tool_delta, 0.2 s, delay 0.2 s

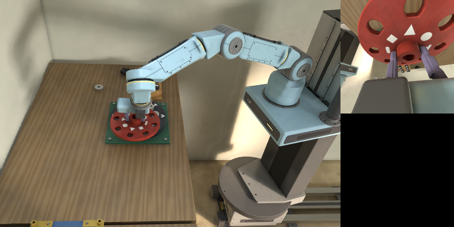R -51 723 810, 0 97 25, -100 0 -1, 44. Camera 880, 5 65 76, 100 -7 0

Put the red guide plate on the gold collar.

R443501513524500597490
